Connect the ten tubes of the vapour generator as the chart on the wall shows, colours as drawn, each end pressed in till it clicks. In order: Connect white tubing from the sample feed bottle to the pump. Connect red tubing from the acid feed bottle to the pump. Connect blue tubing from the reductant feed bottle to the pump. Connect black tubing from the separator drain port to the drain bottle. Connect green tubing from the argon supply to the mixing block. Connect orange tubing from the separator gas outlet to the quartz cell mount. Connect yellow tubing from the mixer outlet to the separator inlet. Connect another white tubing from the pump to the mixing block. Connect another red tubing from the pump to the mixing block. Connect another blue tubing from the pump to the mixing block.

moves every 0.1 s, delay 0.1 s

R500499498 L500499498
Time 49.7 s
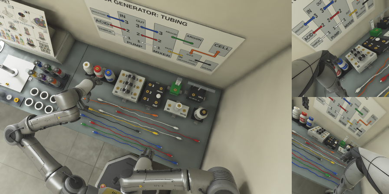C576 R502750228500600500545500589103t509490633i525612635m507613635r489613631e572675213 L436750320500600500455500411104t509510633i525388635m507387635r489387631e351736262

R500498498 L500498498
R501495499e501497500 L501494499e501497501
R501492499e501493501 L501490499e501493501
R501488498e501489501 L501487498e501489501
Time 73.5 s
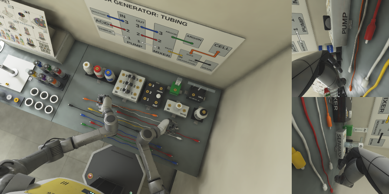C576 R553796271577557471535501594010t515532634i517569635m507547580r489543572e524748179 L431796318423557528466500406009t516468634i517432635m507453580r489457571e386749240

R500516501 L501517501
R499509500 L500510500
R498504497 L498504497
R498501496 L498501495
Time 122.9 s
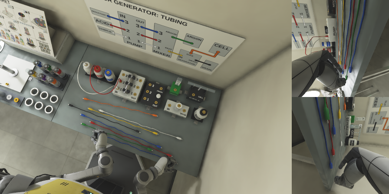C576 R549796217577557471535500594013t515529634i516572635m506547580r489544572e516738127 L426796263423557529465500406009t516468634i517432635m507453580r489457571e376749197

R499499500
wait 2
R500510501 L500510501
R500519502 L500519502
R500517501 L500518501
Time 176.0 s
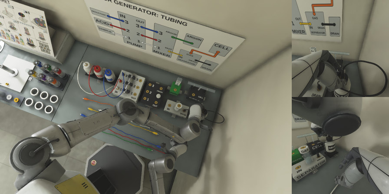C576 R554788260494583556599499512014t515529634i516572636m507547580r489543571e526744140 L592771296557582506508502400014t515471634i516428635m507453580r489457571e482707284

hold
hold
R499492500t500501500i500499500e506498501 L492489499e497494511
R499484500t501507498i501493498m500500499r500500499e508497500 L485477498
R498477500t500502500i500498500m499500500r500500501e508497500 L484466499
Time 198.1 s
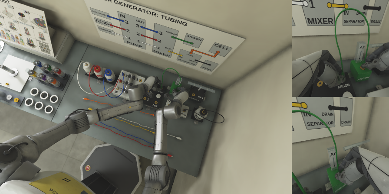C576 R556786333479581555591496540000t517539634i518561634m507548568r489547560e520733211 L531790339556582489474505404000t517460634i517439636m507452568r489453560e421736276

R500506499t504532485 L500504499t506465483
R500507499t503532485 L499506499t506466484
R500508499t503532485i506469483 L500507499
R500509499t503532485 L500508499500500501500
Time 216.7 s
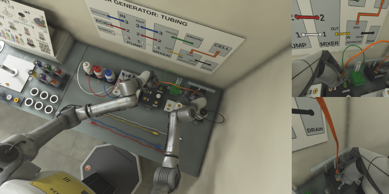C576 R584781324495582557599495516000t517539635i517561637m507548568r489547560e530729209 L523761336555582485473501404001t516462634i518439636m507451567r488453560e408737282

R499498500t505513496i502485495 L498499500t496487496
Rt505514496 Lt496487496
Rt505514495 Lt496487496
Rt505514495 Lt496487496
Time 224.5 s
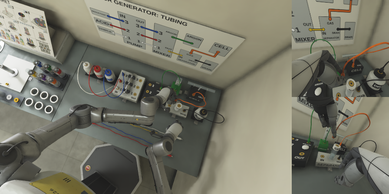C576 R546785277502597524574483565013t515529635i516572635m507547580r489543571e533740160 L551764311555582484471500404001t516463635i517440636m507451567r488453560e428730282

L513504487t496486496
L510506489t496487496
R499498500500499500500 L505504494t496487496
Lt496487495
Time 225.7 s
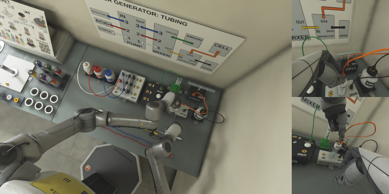C576 R545786276502597523573483566013t515529635i516572635m507547580r489543571e533740159 L556767306555582483470501405001t516462634i517439636m507451567r488453560e432730278

Lt496487496
Lt496487496
L498501500t496487496
L499503500t496487496
L499504500t496487496
L499504500t496487496
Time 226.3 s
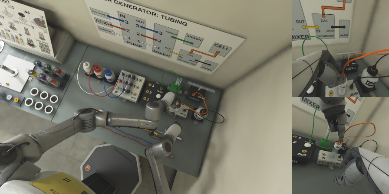C576 R545786276502597523573483566013t515529635i516572635m507547580r489543571e533740159 L556768306555582483470501405001t516462634i517439636m507451567r488453560e432730278

L498503500t496487496
L498502499t496487496
L498502499t496487496
L499504500t496487496
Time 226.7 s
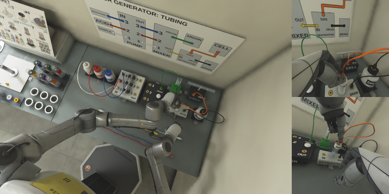C576 R545786276502597523573483566013t515529635i516572635m507547580r489543571e533740159 L556769306555582483470501405001t516462634i517439636m507451567r488453560e432730277

L499504500t496486495i502514495
Lt496483494i503516494
Lt496481493i503519492
Lt496479492i504521491
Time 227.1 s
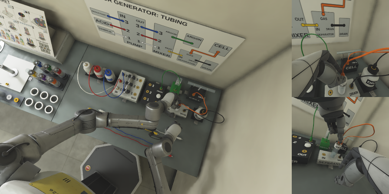C576 R545786276502597523573483566013t515529635i516572635m507547580r489543571e533740160 L556770306555582483470501405001t517462634i517439636m507451567r488453560e432730277

Lt496477491i504523490
L498503500t498467485i506532483m500501501
Lt498465484i504533482
L499504500t498465483
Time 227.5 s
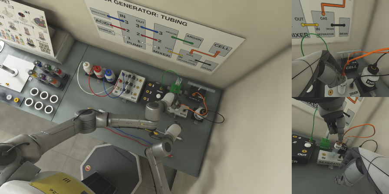C576 R545786276502597523573483566013t515529635i516572635m507547580r489543571e533740160 L556770306555582483470501405000t517461634i519440636m507451568r488453560e432731277

L499505500t498465483i505534481
L499506500t497466484e501499501
L499508500t497466484e501499501
L498508500t497466484
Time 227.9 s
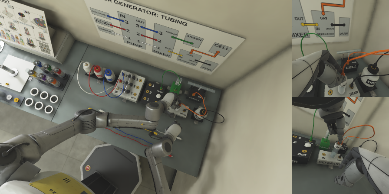C576 R545786276502597523573483566013t515529635i516572635m507547580r489543571e533740160 L556771306556581483470501405000t517461634i518440636m507452568r488453560e433730278

L498509500t496466484i505535481
L499509500t496466484
L499507500t496466484
Lt496466484
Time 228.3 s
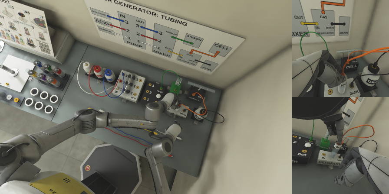C576 R545786276502597523573483566013t515529635i516572635m507547580r489543571e533740160 L556772306556581483470501405000t517461634i519440636m507452568r488453560e433731277

Lt496466484
Lt495466484
Lt495466484
Lt495466484
L499505500t495466484
L498502500t494466484
L498500500t494466484
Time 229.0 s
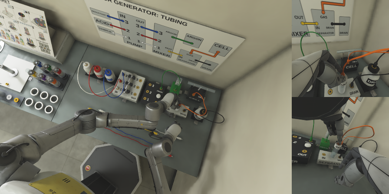C576 R545786276502597523573483566013t515529635i516572635m507547580r489543571e533740160 L556772306556581483470501405000t517461634i519440636m507452568r488453560e432731277

Lt494466483
Lt496482493i502519492
Lt500499500i500499500
Lt500501500
Li500499500
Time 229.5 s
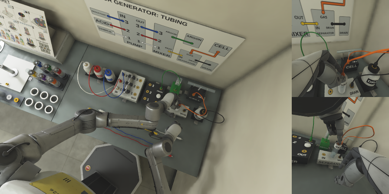C576 R546786276502597523573483566013t515529635i516572635m507547580r489543571e533740159 L556772306555582483470501405001t516462634i519438636m507452568r488453560e432731277

hold
Lt500501500i500499500
L498499500t499504500i499495500m500500501
Lt499508500i498490499m500501506r500502505
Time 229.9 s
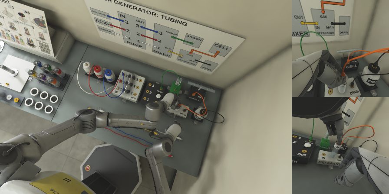C576 R546786276502597523573483566013t515529635i516572635m507547580r489543571e533740159 L556772306555582483470501405004t516464634i519436636m507452568r488453560e432731277

Lt499508500r501503507
Lt499504500i498495499m499500507r501503507
Li499499500m499500502r500501506
Lt500499500m500500502r500501504
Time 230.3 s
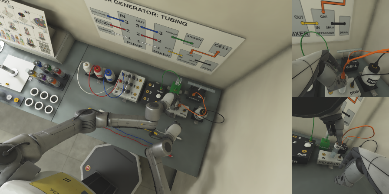C576 R545786276502597523573483566013t515529635i516572635m507547580r489543571e533740159 L556772306555582483470501405015t515471634i517428635m507453575r489456568e432731277

Lm500500502r500500503
hold
Lm500500502
Lm500500502
Lm500500502
Lm500500502
Lm500500502
R498499500
hold
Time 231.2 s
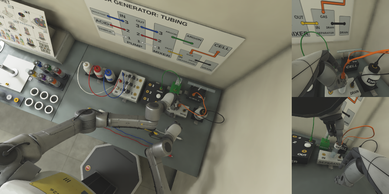C576 R545786277502597523573483566013t515529635i516572635m507547580r489543571e533740160 L556772306555582483470501405014t515470634i517428635m507453580r489456571e432731277

hold
hold
Rt500503500i500497500 L492489502
Rt501507499i501494499 L485477504
Rt500502500i500499500 L484467504e487497515
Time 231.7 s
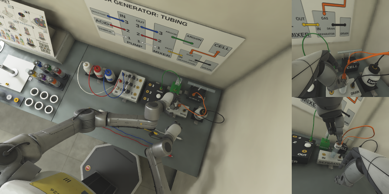C576 R545786277501597523573483566010t515532634i516569635m507547580r489543571e533740160 L553768307555582483470501405014t515470634i517428635m507453580r489456571e429731279

Rt500503499i500497499 L488460503e493493516
Rt500499500i500501500 L494460501e499491514
R499500499t500499500 L498466500e502489516
Ri500501501 L500479499e503490513
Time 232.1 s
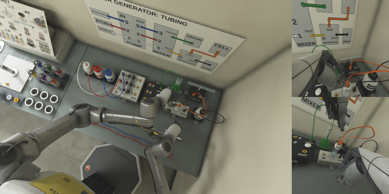C576 R545786276502597523573483566008t516533634i517568635m507547580r489543571e533740159 L550752308555582483470501404014t515470634i517428635m507453580r489456571e427728286

Le501495506
hold
hold
B500501501
B498509505
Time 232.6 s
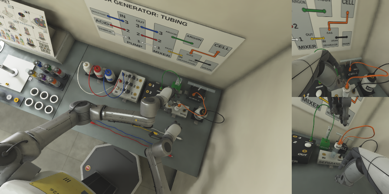C576 R545786276502597523573483566009t516533634i517569636m507547580r489543571e533740160 L550750308555582483470501405014t515470634i517428635m507453580r489456571e427727287

B494524513
B491538521
B489545524
B490542523
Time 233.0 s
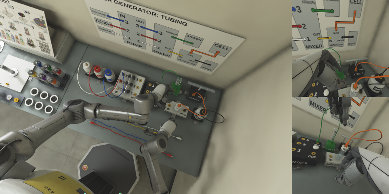C576 R530786286500597523570483570009t516533634i517569636m507547580r489543571e520740171 L534751318556582486475501403014t515470634i517428635m507453580r489456571e407727292

R500499499 B493532517
B497515508
hold
hold
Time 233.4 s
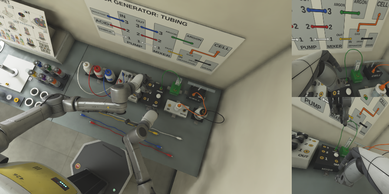C576 R513786295500597523567483572009t516533634i517569636m507547580r489543571e513740177 L515750327557581488478500402014t515470634i517428635m507453580r489456571e397727295

hold
hold
hold
hold
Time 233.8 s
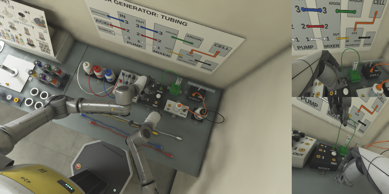C576 R516786294499597523567483572009t516533634i517569636m507547580r489543571e513740177 L518750326556582488479501402014t515470634i517428635m507453580r489456571e396727295

hold
hold
hold
R499500496498499497500 L483498495502501507500
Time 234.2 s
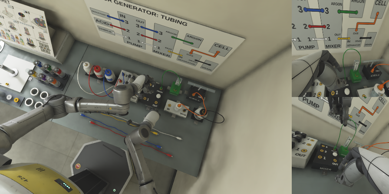C576 R515786294500597523567483572009t516533634i517569636m507547580r489543571e513740177 L518750326556582488478501402014t515470634i517428635m507453580r489456571e397727295

R498501493495497493500 L467498492505502513500
R498501491494497492500 L460498490506502516500
R498501490494497492500 L459499489506502517500
R499502490494497492500 L459500488506503518500e487495511
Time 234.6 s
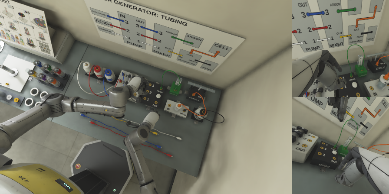C576 R516787291508598517563482576009t516533634i517569636m507547580r489543571e514740176 L504750323540591493476503403014t515470634i517428635m507453580r489456571e390727298

R500503491494497491500 L460500488506503519500e489494512
R500503491494497491500 L460500489506502519500e491495510
R499502491493496492500 L459500489506502519500
R499502490494496492500 L459500488506503519500
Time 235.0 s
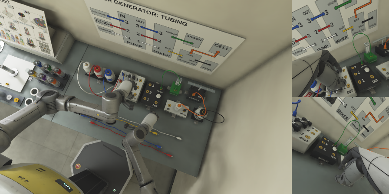C576 R516788287520598508557481580009t516533634i517569636m507547580r489543571e515739177 L486751318515599501472505404014t515470634i517428635m507453580r489456571e385726301

R500502490494497492500 L459500488506503519500
R499503490494497492500 L459501488506502518500
R500502491494497492500 L461501489506502518500e492496506
R499502493495498493500 L469501491505502515500e495492509
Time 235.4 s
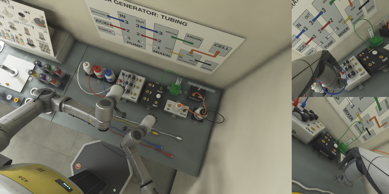C576 R517790282531595501550482585009t516533634i517569636m507547580r489543571e516739176 L468751314490599510467506406014t515470634i517428635m507453580r489456571e381725303

R499501495496498495500 L481499491503502510500e503458540
R499501496497498497500 L483500494502501508500e510430559
R500501496498499497500 L480500498502500509500e513431548
R500501495497499496500 L477500495502500511500e517439533
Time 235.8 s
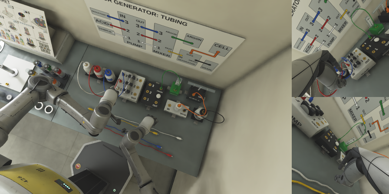C576 R517790280538592497547484587009t516533634i517569636m507547580r489543571e516739177 L459752311476596517463507407014t515470634i517428635m507453580r489456571e383703321

R499501491495498494500 L469500490504501514500e526434527
R499502490495497492500 L461501488505502517500e532433520
R499503489494496491500 L458503489505502518500e535442510
R500503490494497491500 L459507490505501519500e537457500
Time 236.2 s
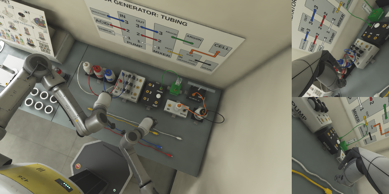C576 R518791277547588492542485590009t516533634i517569636m507547580r489543571e516738177 L444752308458587524459506409014t515470634i517428635m507453580r489456571e396678329

R500503489493497491500 L459514490506501519500e537476492
R500504489493496491500 L461522490506501518500e533493488
R499504488492496490500 L465533491505501515500e525513485
R499504487492496489500 L472542492504501512500e516528484
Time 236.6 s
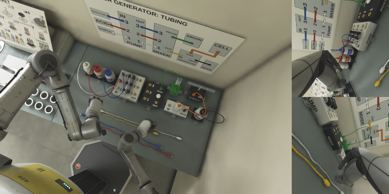C576 R519793272560579487535489593009t516533634i517569636m507547580r489543571e516738177 L427760304438571533456503410014t515470634i517428635m507453580r489456571e409674324

R500504487492496489500 L480548494502501509500e509536483
R500504488493496490500 L485550495502501506500e504538483
R500505489493496491500 L487550496502501504500e502537482
R500504489493497491500 L489546496501501504500e501534482
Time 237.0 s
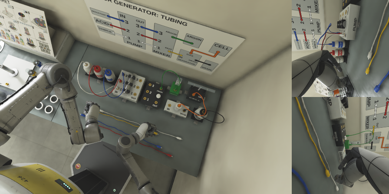C576 R519795266572567483528495596009t516533634i517569636m507547580r489543571e516738177 L418780302430561536455501411014t515470634i517428635m507453580r489456571e412691316

R500503490494498492500 L491539496501501503500e500528484
R499502492496498494500 L492529497501500502500
R499501496498499497500 L495514499
hold
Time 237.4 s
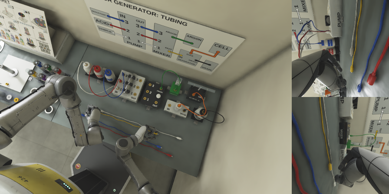C576 R520796262579558481524499597009t516533634i517569636m507547580r489543571e516738177 L415796301427557538455500411014t515470634i517428635m507453580r489456571e412701311

hold
R499509500500499500500e500500504 L499509500
R498518500e498502506 L500519500500499500500
R498516500 L500517500
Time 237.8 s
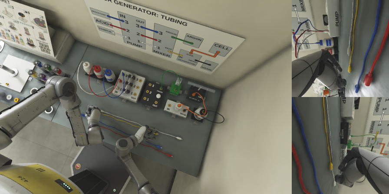C576 R520799263580557481523500597009t516533634i517569636m507547580r489543571e516739178 L415799301427557537455500411014t515470634i517428635m507453580r489456571e412703309

R499510499 L499510499
R498504497 L498504497499500499500
R497501496 L498501495
R499500497 L498500497
